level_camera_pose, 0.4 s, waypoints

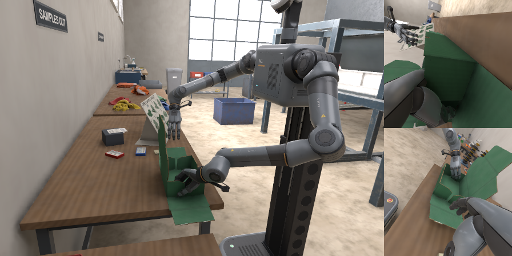R -67 441 1292, 4 100 4, -2 4 -100, 96, tips 17 -26 116, 30 118 116, 6 120 117, -19 120 113. L -29 540 854, -64 76 -9, 23 7 -97, 0, tips 16 -39 123, 24 -52 123, 6 -54 124, -13 -55 121. Base. Camera 563, 1 30 95, 100 -4 0
R483610573504600504498504400096t500500500i500500500m500500500r500500500 L493635463436576491523507403000t500500500i500500500m500500500r500500500 B500500500

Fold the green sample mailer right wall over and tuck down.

R479620583500600499516499401096t500499499i500501500r501500500 L493637463436576491523507403000t506478491i499514493m500505498r500503499
